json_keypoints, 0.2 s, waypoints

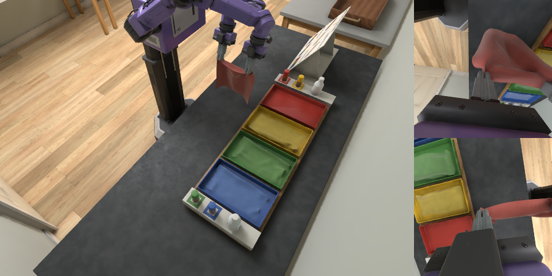R 537 -55 1040, 0 -34 -94, -100 0 0, 2. L 381 -55 1043, 0 -34 -94, 100 0 0, 2. Base. Camera 935 -860 1800, -35 43 -83, 80 60 -3
{"right": {"points": [537.1, -13.4, 1152.3, 547.6, -54.6, 1039.6, 525.6, -54.6, 1039.7]}, "left": {"points": [380.5, -13.7, 1155.5, 392.0, -54.6, 1042.8, 370.0, -54.6, 1042.7]}, "base": [0.0, 0.0, 0.000]}

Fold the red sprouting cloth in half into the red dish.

{"right": {"points": [537.4, -13.4, 1180.2, 546.8, -54.6, 1067.4, 526.8, -54.6, 1067.5]}, "left": {"points": [380.8, -13.6, 1184.4, 391.2, -54.5, 1071.6, 371.2, -54.6, 1071.6]}}
